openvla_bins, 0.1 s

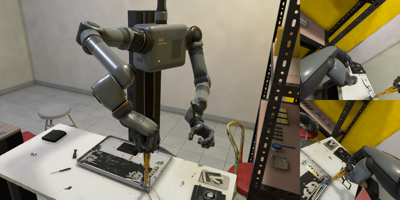R -10 153 710, 4 93 38, 96 7 -29, 6, tips 17 30 123, 25 62 124, 6 45 63, -14 43 56. L 193 162 925, -56 35 -75, -83 -29 47, 40, tips 16 -18 123, 26 -75 124, 6 -75 124, -13 -40 67. Camera 582, 1 -92 -38

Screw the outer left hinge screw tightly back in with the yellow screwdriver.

127 128 128 128 144 135 0 128 128 128 128 128 128 128 128 128 128 128 128 128 128 128 128 128 128 107 128 128 128 128 128 128 128 128 128 128 128 128
